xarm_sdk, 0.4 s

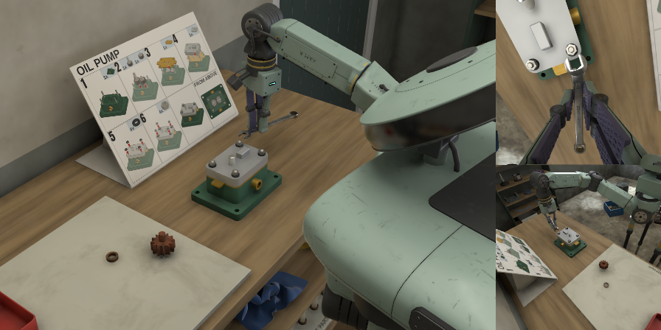R 728 -236 120, 0 0 -100, 99 -12 0, 14. Base. Camera -154 598 848, 61 -55 -57, -67 -75 1
arm.set_servo_cartesian([727.9, -236.2, 119.7, 180.0, -0.2, 82.9])
arm.set_gripper_position(102)
base.move(0.0, 0.0, 0.0)

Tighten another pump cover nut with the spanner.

arm.set_servo_cartesian([699.5, -243.4, 129.5, 180.0, -0.2, 84.4])
arm.set_gripper_position(0)
base.move(-0.1, 0.0, 0.0)
